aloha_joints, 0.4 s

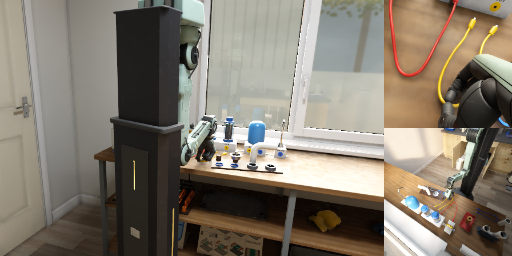R joints -7 -6 116 6 -95 18, 432 100 8, -39 21 -90, 91 -6 -41, 0, tips 22 45 130, 25 63 132, 8 54 75, -14 52 67. Torso joints 656. Base. Camera -767 -609 542, 82 53 -23, 55 -84 4
[-0.125, -0.107, 2.023, 0.097, -1.658, 0.308, 0.00, 0.022, 0.045, 0.130, 0.025, 0.063, 0.132, 0.008, 0.054, 0.075, -0.014, 0.052, 0.067, 0.656, 0.000, 0.000, 0.000]

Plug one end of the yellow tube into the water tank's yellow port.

[-0.125, -0.106, 2.022, 0.098, -1.659, 0.309, 0.11, 0.022, 0.034, 0.129, 0.023, 0.079, 0.130, 0.008, 0.053, 0.087, -0.013, 0.049, 0.078, 0.656, 0.000, 0.000, 0.000]
